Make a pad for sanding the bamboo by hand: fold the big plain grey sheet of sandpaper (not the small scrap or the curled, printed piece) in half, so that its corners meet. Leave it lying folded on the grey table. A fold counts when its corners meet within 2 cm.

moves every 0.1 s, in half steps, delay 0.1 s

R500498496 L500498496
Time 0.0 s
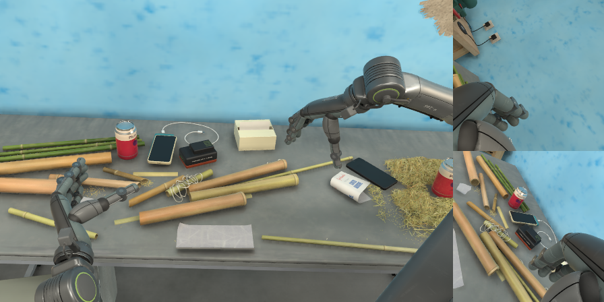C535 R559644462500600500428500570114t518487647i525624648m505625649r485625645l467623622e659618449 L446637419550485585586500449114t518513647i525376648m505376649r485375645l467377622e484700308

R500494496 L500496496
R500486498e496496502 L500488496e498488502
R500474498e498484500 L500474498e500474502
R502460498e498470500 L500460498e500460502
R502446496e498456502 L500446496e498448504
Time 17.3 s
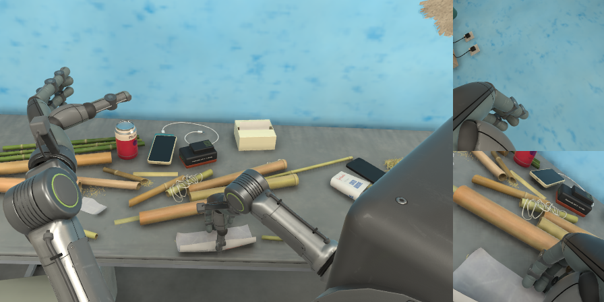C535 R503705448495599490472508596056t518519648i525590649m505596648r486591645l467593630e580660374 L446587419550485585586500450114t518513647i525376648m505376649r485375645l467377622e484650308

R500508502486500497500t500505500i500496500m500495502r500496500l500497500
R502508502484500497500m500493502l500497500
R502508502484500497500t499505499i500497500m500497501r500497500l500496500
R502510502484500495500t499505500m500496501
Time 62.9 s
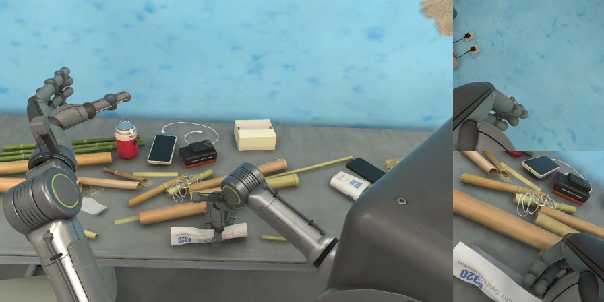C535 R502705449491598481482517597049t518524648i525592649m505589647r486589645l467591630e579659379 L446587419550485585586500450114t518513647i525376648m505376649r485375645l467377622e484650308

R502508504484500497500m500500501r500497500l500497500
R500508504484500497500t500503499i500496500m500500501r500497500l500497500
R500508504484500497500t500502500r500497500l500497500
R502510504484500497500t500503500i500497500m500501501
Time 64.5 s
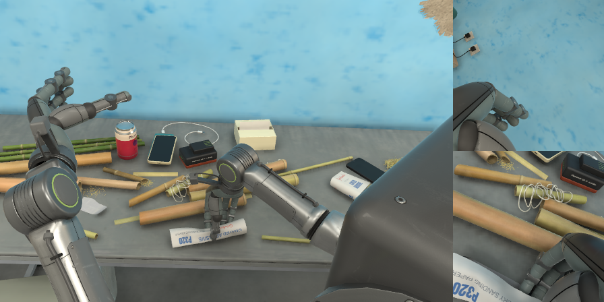C535 R501705452494594466483533593026t519534646i525579648m505578647r486578644l467580630e577654393 L446587419550485585586500449114t518513647i525376648m505376649r485375645l467377622e484650308

hold
R502508494496500500500r500499500l500499500
Rt500502500i500499501m500502502r499498500l500498500
Rm500501502
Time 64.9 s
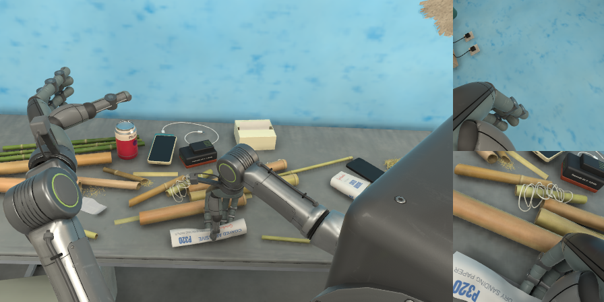C535 R501705452494594465483533593024t518535647i525578648m505577647r485576644l467579630e577654393 L446587419550485585586500449114t518513647i525376648m505376649r485375645l467377622e484650308

Rt500501500l500498500
Rr500498500l500498500
Rm500502501
R502508492500498500500t499500500r500499500
R504508492504498500500t500499500r500502500l500502500
R504508490512498503500t500498501i500502501m500503502r500505500l500505500
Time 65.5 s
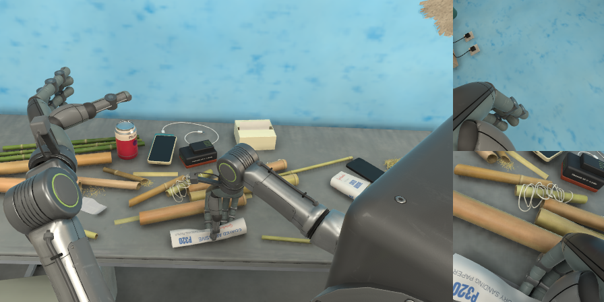C535 R501705452494594466483533593024t518534647i525577648m505575647r485574644l467576630e577655393 L446587419550485585586500449114t518513647i525376648m505376649r485375645l467377622e484650308

R502508490522498503500t500500501r500503500l500504500
R502510490532498505500t500501500r500500501l500500499
R502510490538498508500t500506499i499500500m500501501r500497501l500496500
R502508490542496510500
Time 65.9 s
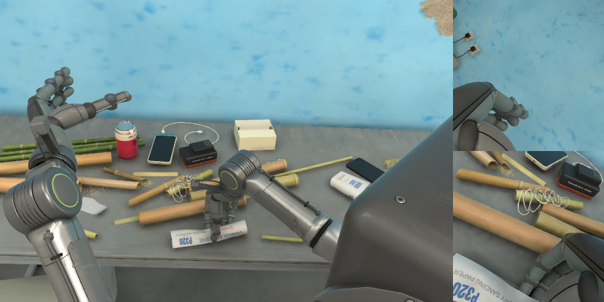C535 R501705452492597478481521596024t518533648i525576649m505575648r485576644l467579630e579658384 L446587419550485585586500449114t518513647i525376648m505376649r485375645l467377622e484650308

R502506492544494510500t500502499i500501500m499503501r500501500l500501500
R502504492544494512500t500498500i500503501m499505502r500505500l500505500
R502504494541492514500t499498500i501501501m500504502r500505500l500504500
R502500496537492514500t499494501i500504501m500508502r500506500l500505500
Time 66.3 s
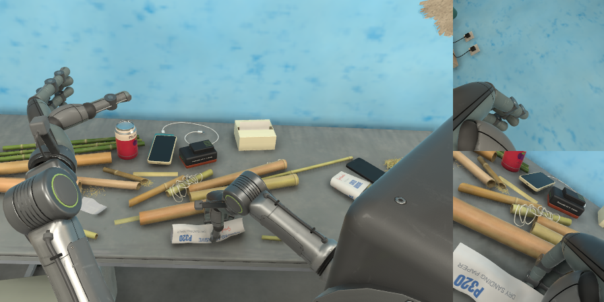C535 R501706452487599500478497597024t518535647i525578649m505576648r485577645l467580630e581661370 L446587419550485585586500449114t518513647i525376648m505376649r485375645l467377622e484650308

R502502498531490513500t500497501i500500499m500503501r500501500l500501500
R500498500521488513500t500494501i500504500m500504500r500504500l500504500
R500492500512488511500t500497500i500500499m500499500r501500500l501500500
R500482500502490506500t500494500i500504501m500502500r500503500l500503500
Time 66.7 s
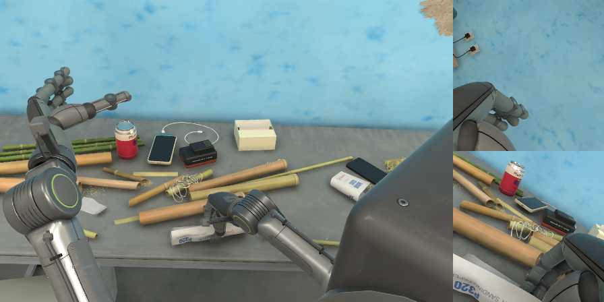C535 R501704453480597514473481594033t518530648i525580649m505581649r485581645l467584630e585662364 L446587419550485585586500449114t518513647i525376648m505376649r485375645l467377622e484650308

R500468500492492500500t500497500i500501500m500500499r501500500l500500499
R498454496484494495500t500496500i500504500m500504500r500504500l500504500
R494446492478496491500t500501500i500501500m500501500r500501500l500501500
R491448488476498489500t500499500i500504500m500504500r499504500l500504500
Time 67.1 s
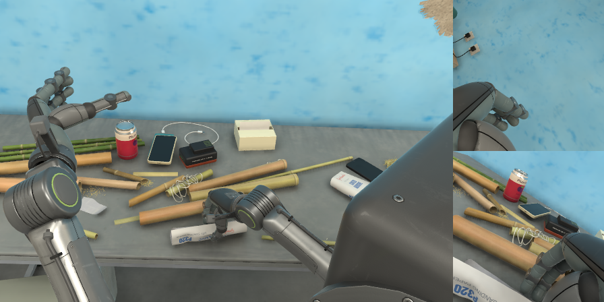C535 R500699452480598507469487594040t517526648i525584649m505584649r485584645l467587630e585662368 L446587419550485585586500449114t518513647i525376648m505376649r485375645l467377622e484650308

R485452487477500487500t500502500i500499500m500500499r499500500l500499500
R481458485477500485500i500499500m500499500l500499500
R477462483479502487500i500499500m500499500r500499500l500499500
R477470483481502487500t500503500i500497500m500497501r501497500l500497500
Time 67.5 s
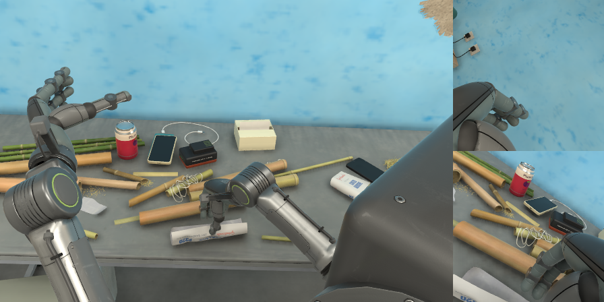C535 R498693450486599496469499595038t518527648i525583649m505584649r485585645l467586630e579660375 L446587419550485585586500450114t518513647i525376648m505376649r485375645l467377622e484650308

R479476483482502489500t500505499i500498500m500500499r501494500l500495500
R481484485484502491500t500501500i500499500m500499500r500498500l500499500
R485490487484502493500t500503500i500498500m500497500r500498500l500498500
R487494487486502495500t500503500i500495500r500496500l500496500
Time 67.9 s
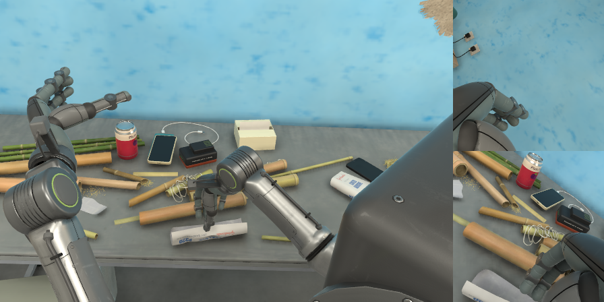C535 R495690447492599486470511595033t518530648i525581649m505582649r485581645l467583630e573657379 L446587419550485585586500450114t518513647i525376648m505376649r485375645l467377622e484650308

R488496489486500495500t500504500m500495500r500495500
R488496489486500497500t500504500i500495500m500495500r500495500l500495500
R488496489486500497500t500504500i500495500m500495500r500495500l500495500
R488496489488502497500t500504500i500495500m500495500r500495500l500495500
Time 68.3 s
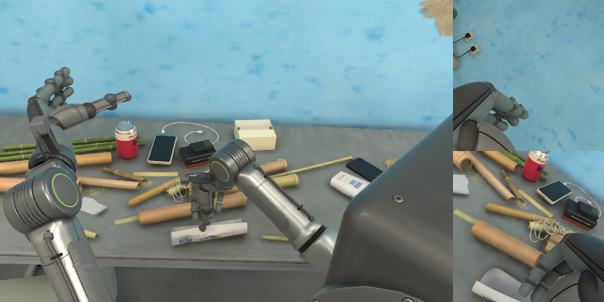C535 R493689445493598479471518594023t518535648i525576649m505576649r485575645l467578630e571656382 L446587419550485585586500450114t518513647i525376648m505376649r485375645l467377622e484650308

R488498489490502496500t500504500i500495500m500495500
R490498492492500498500t500504500m500496500
R494498494494500498500t500501500i500499500m500499500
Rt500505499i500497499m500499499
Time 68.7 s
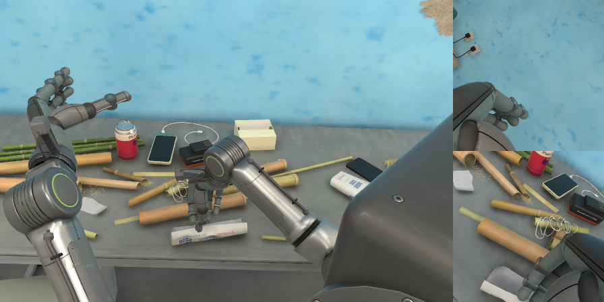C535 R491689444495596474472524593013t518539648i525570649m505571649r485571645l467574630e568654384 L446587419550485585586500450114t518513647i525376648m505376649r485375645l467377622e484650308

Rt500501500i500499500m500499500
R500498498t500502500i500498500m500499500
Rt500504499i500498500m500498500
Rt500500501i500501500m500500501
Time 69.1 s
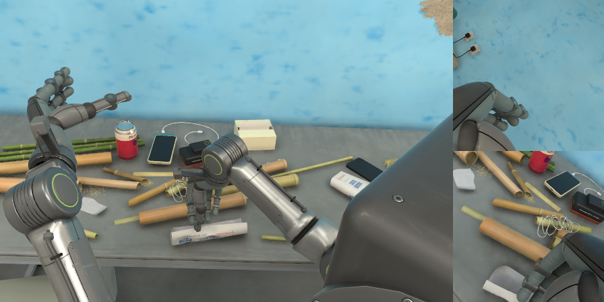C535 R491689444495596473472525593009t518542648i525568649m505570649r485571645l467574630e568654384 L446587419550485585586500449114t518513647i525376648m505376649r485375645l467377622e484650308

Rt500499500m500501500
Rm500501500
R504500494t500499500
R508504490
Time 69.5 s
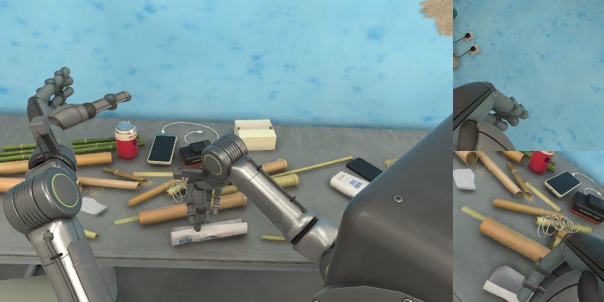C535 R491689444495596473472525593011t518541648i525570649m505570649r485571645l467574630e568654384 L446587419550485585586500449114t518513647i525376648m505376649r485375645l467377622e484650308

R513510487502500500500
R517516485504502502500
R519522487
R520528491506502502500
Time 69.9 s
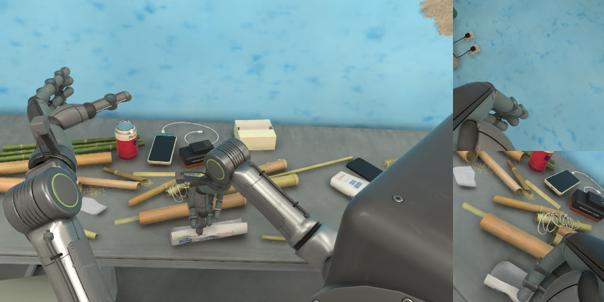C535 R493692442495596474473523593011t518541648i525570649m505570649r485571645l467574630e570656381 L446587419550485585586500449114t518513647i525376648m505376649r485375645l467377622e484650308

R514530501
R507528512
R501526520
R497520522
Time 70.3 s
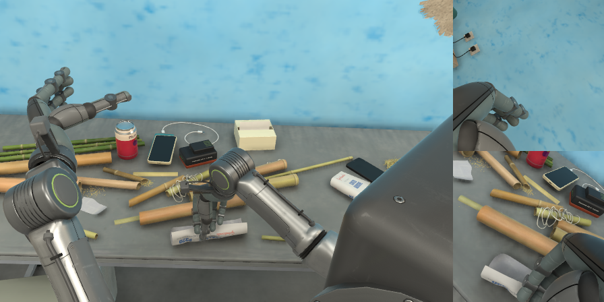C535 R494697443494597476473521594011t518541648i525570649m505570649r485571645l467574630e572657380 L446587419550485585586500450114t518513647i525376648m505376649r485375645l467377622e484650308

R497514520
R497510514
R500506508
hold
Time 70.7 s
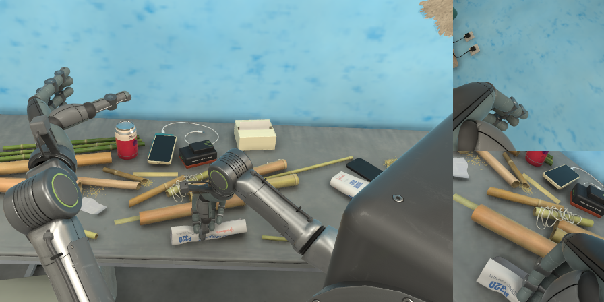C535 R494699446494597476473521594011t518541648i525570649m505570649r485571645l467574630e572656383 L446587419550485585586500450114t518513647i525376648m505376649r485375645l467377622e484650308

hold
hold
R500502502
R500504506m500501501
R497508512
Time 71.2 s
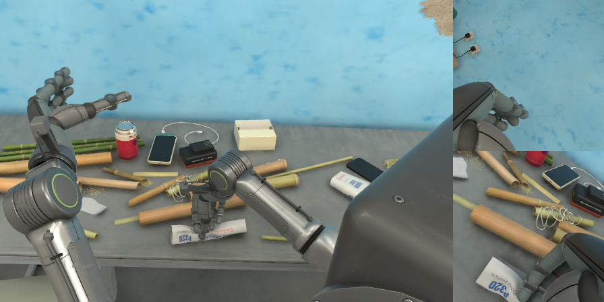C535 R493699447494597476473521594010t518541648i525570649m505569649r485571645l467574630e572656383 L446587419550485585586500449114t518513647i525376648m505376649r485375645l467377622e484650308

R497514516r500499500l501498500
R495520518498500498500t500501500l501499500
R495526518494500498500i500499500m500499500r500498500l500498500
R495528516492500498500t500504499i500498499r500495500l500496500
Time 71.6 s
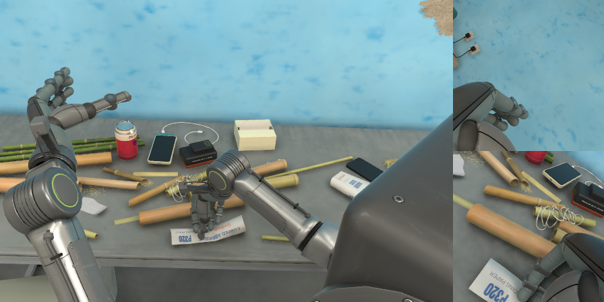C535 R493703450495597474473523593009t518542648i525569649m505570649r485570645l467572630e572655386 L446587419550485585586500450114t518513647i525376648m505376649r485375645l467377622e484650308

R497526514492500498500t500501500i500499500r500499500l500499500
R498520510492500498500t500503500r500498500l500497500
R500516506t500505499i500499500m500499500r500498500l500497500
R502512502496500500500t500499500i500501501m500502501r500503501l500501500
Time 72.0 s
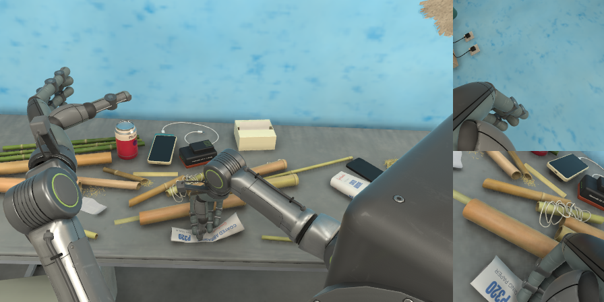C535 R492706452496596471473527592001t518546647i525566648m505565647r485564644l467568630e571653391 L446587419550485585586500450114t518513647i525376648m505376649r485375645l467377622e484650308

R502510498
Ri500504502m499505503r499506501
Ri500505502m499506503r499506501
Rr499506502
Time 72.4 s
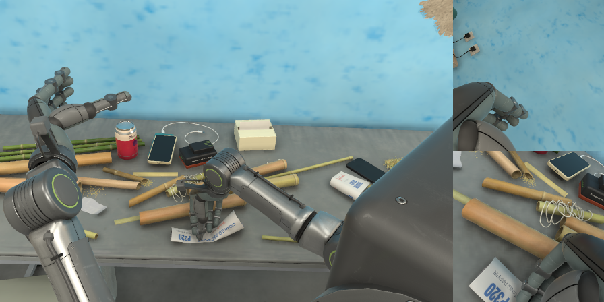C535 R492706452496595470473527592004t518543648i525565648m505565647r485567644l467571630e571653392 L446587419550485585586500449114t518513647i525376648m505376649r485375645l467377622e484650308

Ri501506501m500507503r500506502
Ri501507501
Ri501508502m500508504l500501500
R502510496502500500500m499509504r499506502
R504510494506500502500t500499500i501508502m499510504r499507502l500501500
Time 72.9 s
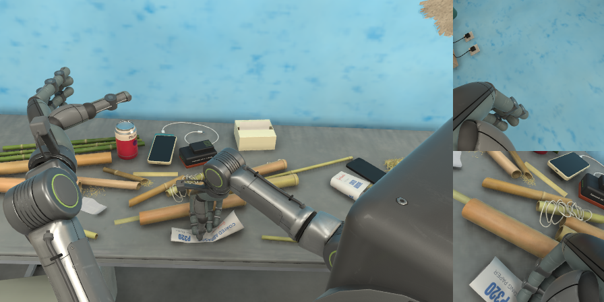C535 R492705452496596471473527592006t518543648i525567648m505566648r485569644l467572630e571653391 L446587419550485585586500449114t518513647i525376648m505376649r485375645l467377622e484650308

R504510492514500505500i501509502m499511504
R507512488522500507500t500499500i501510502m500512504r499507502l500501500
R507512486530500509500
R507514484536500512500t500499500i500508502m500511504l500501500
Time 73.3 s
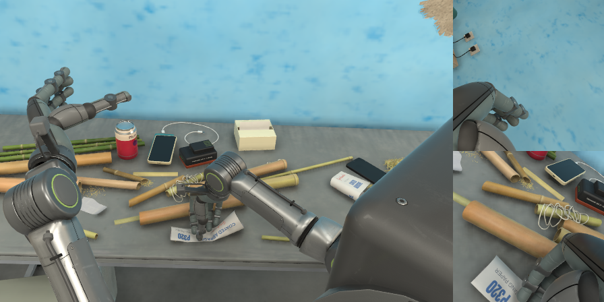C535 R492705451494598479473519594009t518542648i525570649m505569648r485572644l467573630e572656385 L446587419550485585586500449114t518513647i525376648m505376649r485375645l467377622e484650308

R507514484538498512500m499511505r500504502
R507514484536496512500
R505514488528492509500r500502501
R504512490520486507500i500501501
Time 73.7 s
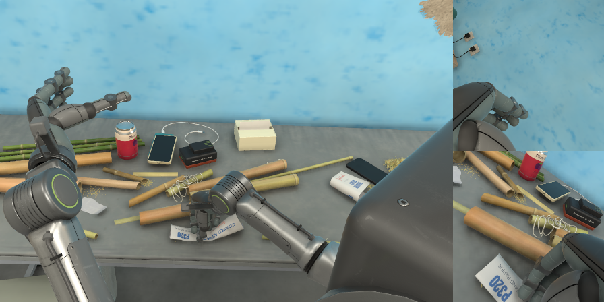C535 R492706450488599499471498596014t518541648i525576650m505571649r485574646l467573630e575659372 L446587419550485585586500449114t518513647i525376648m505376649r485375645l467377622e484650308

R502508492506482502500i500499500m500508504r500499500
R502502494494482500500t500503499i500494498m500501500r500493499l500496500
R500492494480486495500t500506498i500491497m500498499r500491499l500495500
R500480492470492491500t500506499
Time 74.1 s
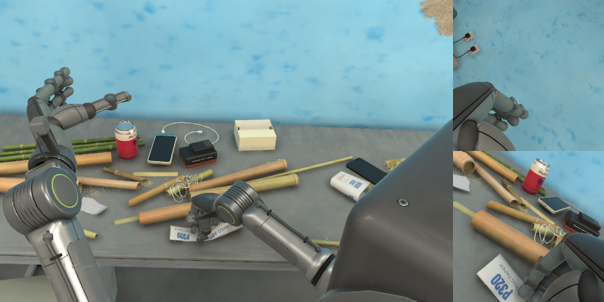C535 R492706450487599500462495592010t518543647i525572649m505571648r485571646l467570630e577660372 L446588419550485585586500449114t518513647i525376648m505376649r485375645l467377622e484650308

R499462488465500486500
R497446482463506486500t500501500
R487440473465510486500t500494502i500502501m500500501r500504499l500504500
R476440465468514489500l500505500
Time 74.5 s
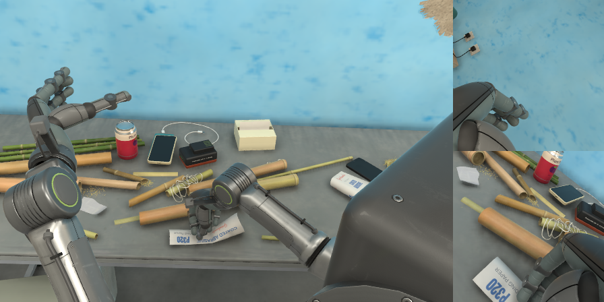C535 R492700446494598481464516592005t518546647i525568648m505570649r485567645l467569630e573657381 L446587419550485585586500450114t518513647i525376648m505376649r485375645l467377622e484650308

R462448458472514489500
R452460458478512491500
R454472464484510493500
R463482472490506496500
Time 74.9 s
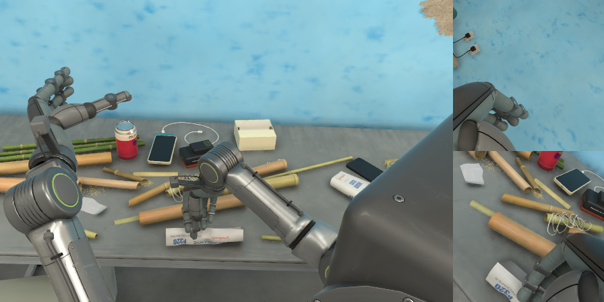C535 R486693440497595469472529591010t518542648i525570649m505570649r485570644l467573630e564653384 L446587419550485585586500450114t518513647i525376648m505376649r485375645l467377622e484650308

R477488481
R488494489
hold
hold
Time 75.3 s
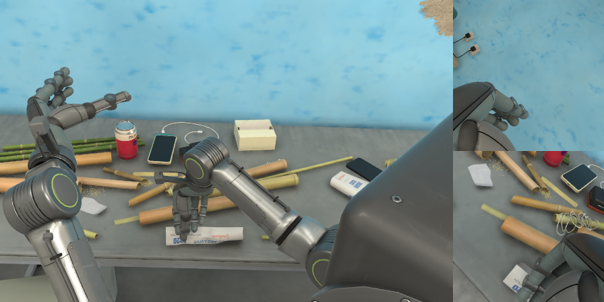C535 R482692438497594467473532591010t518542648i525570649m505570649r485570644l467573630e561651383 L446587419550485585586500450114t518513647i525376648m505376649r485375645l467377622e484650308

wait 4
R502498500
hold
hold
hold
R496504496500504500500
R490510496502506502500
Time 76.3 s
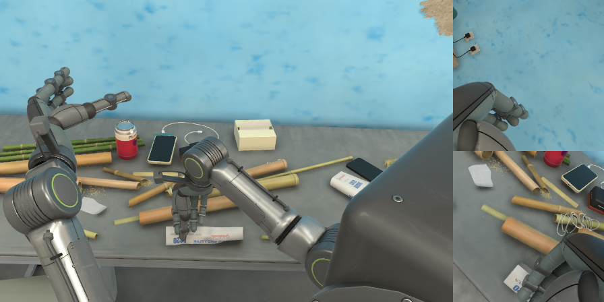C535 R482692438497594467474532591010t518542648i525570649m505570649r485570644l467573630e561651384 L446587419550485585586500449114t518513647i525376648m505376649r485375645l467377622e484650308

R484518495504508502500
R480526499506510502500
R478534503506510502500
R480540507504510500500
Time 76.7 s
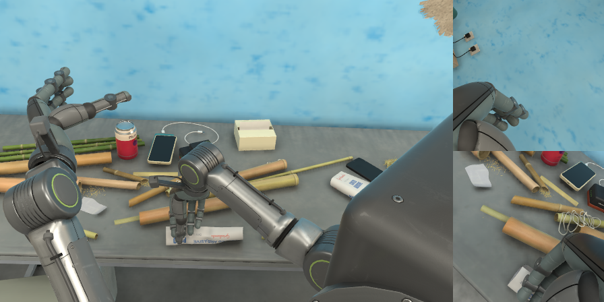C535 R479696438495595469478529593010t518542648i525570649m505570649r485570644l467573630e559651382 L446587419550485585586500450114t518513647i525376648m505376649r485375645l467377622e484650308

R485544511504506500500
R493544514504504500500
R497542514506502502500
R500536510506500502500
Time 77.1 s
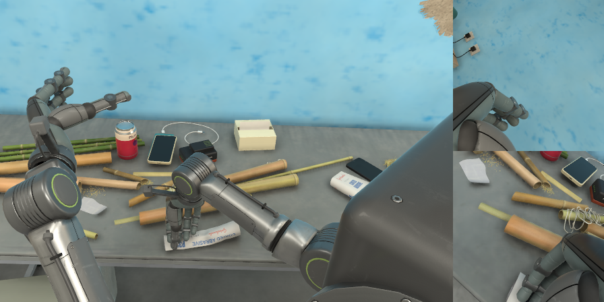C535 R477703440494595471481528594010t518542648i525570649m505570649r485570644l467573630e558650383 L446588419550485585586500450114t518513647i525376648m505376649r485375645l467377622e484650308

R502528506506500502500
R502520502
R502516500r500501501
Ri500503501m500504502r500503502
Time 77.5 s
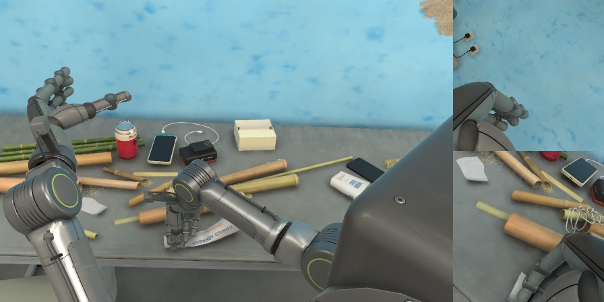C535 R477706442493596473480525595007t518541648i525566648m505566647r485568643l467573630e558650383 L446587418550485585586500450114t518513647i525376648m505376649r485375645l467377622e484650308

Ri500505502m500505503
R504512496500500500500i500506502m500507503
Ri500507502r500505502
R504512496i500508502m500509504r500506502
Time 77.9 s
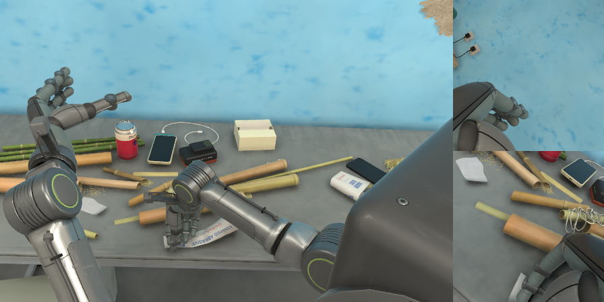C535 R477706442493596474480524595007t518541648i525566648m505566647r485568644l467573630e558650382 L446587419550485585586500449114t518513647i525376648m505376649r485375645l467377622e484650308

Rm500509504
R504506496498500500500i500509503m500510505r500506502
R504498496496500500500r500506502
R502484490492500500500i500509503m500510505r500506502
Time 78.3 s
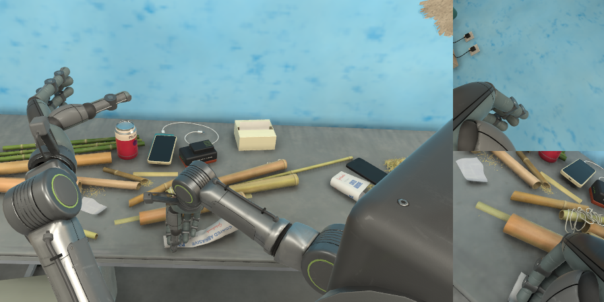C535 R477705441493596473480525595011t518541648i525571650m505570649r485572645l467573630e558650382 L446587419550485585586500450114t518513647i525376648m505376649r485375645l467377622e484650308

R503470486490498498500m500509504
R503456480486496497500
R501450476486494497500i500498499r500497499
R503460480i500495498m500497498r500496499
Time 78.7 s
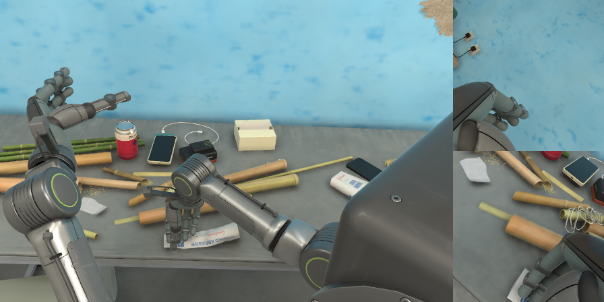C535 R477700439495595468480530593017t518541648i525576651m505577652r485575646l467573630e557650383 L446588419550485585586500449114t518513647i525376648m505376649r485375645l467377622e484650308

R501476488i500494498m500494497
Rm500494497
R500494498m500496499
hold
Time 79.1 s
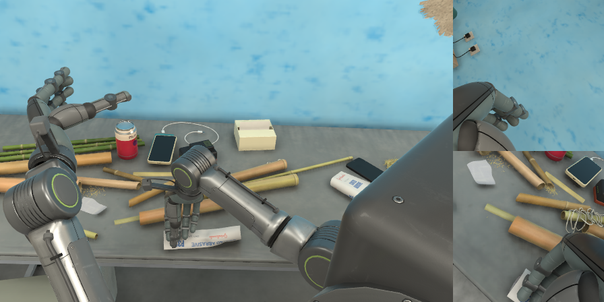C535 R477697437496594466478533592011t518541648i525570649m505570649r485571645l467573630e557650384 L446587419550485585586500450114t518513647i525376648m505376649r485375645l467377622e484650308

R502498498
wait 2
R500502496502502500500
R500508494504502500500
R500518490506504502500
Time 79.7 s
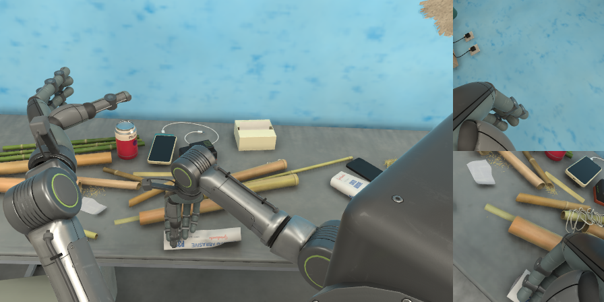C535 R477698437496594466479532592011t518541648i525570649m505570649r485571645l467573630e557650383 L446587419550485585586500449114t518513647i525376648m505376649r485375645l467377622e484650308

R500526490508504502500
R500534492508504502500
R498538496510504502500
R500536500508502502500
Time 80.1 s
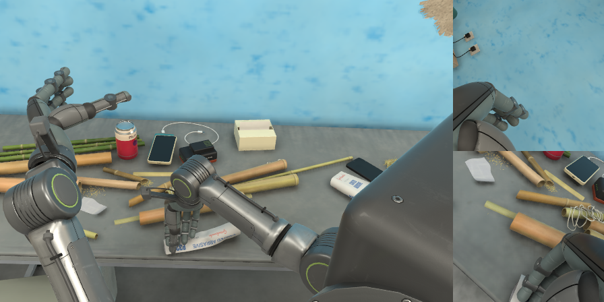C535 R477703436494595470481528594011t518541648i525570649m505570649r485571645l467573630e558651379 L446587419550485585586500449114t518513647i525376648m505376649r485375645l467377622e484650308

R500530502508500502500
R502520506
R504512510
R507502512500498500500i500503501m500504502
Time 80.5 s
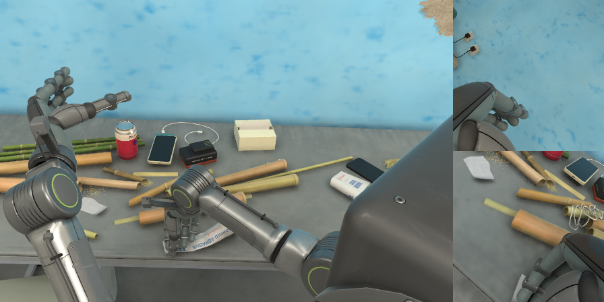C535 R476706438493596474480525595007t518541648i525567648m505566647r486568644l467573630e558651379 L446587418550485585586500450114t518513647i525376648m505376649r485375645l467377622e484650308

R509488514498498500500m499505502r499503501
R514470511496498500500i500505502m499506503
R522450505496500500500m499506502r499503501
R538436498r500501500
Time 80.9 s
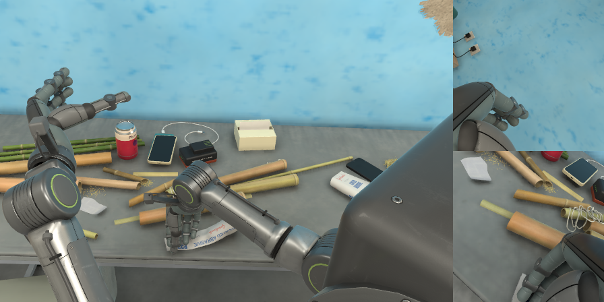C535 R478702439493596472480526594012t518541648i525571650m504572650r485571645l467573630e559651380 L445588419550485585586500449114t518513647i525376648m505376649r485375645l467377622e484650308

R558434495500502500500i500499500m501500500r501500500
R582446496502504500500i500498499m501498499
R598460498504506500500m500497499r500499500
R602476501506506500500
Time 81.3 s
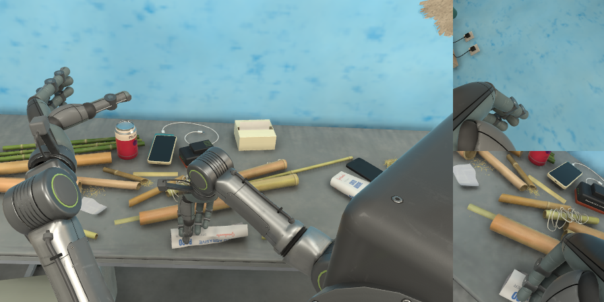C535 R491693439492596474482524595011t518541648i525570649m505571649r485571645l467573630e566655378 L446587419550485585586500449114t518513647i525376648m505376649r485375645l467377622e484650308

R594488500506506500500m500499500
R576496499506504500500
R554500500
R532500499
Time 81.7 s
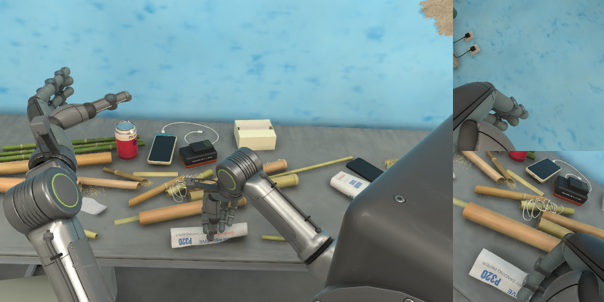C535 R502692439491597477484521596011t518541648i525570649m505570649r485571645l467573630e575659374 L446587419550485585586500449114t518513647i525376648m505376649r485375645l467377622e484650308

hold
hold
hold
hold
R504502500500498500500
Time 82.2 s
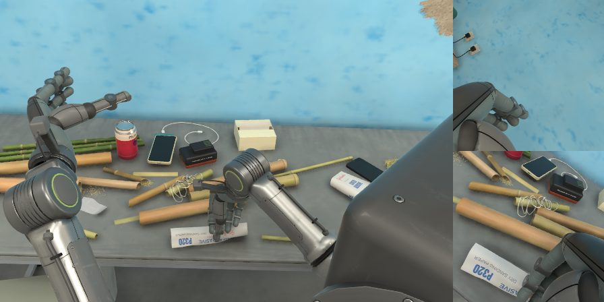C535 R503692439491597477484521596011t518541648i525570649m505570649r485571645l467573630e577659374 L446587419550485585586500449114t518513647i525376648m505376649r485375645l467377622e484650308

R508508502502494500500
R512518505500492500500
R512524509500492500500
R509532514500494500500
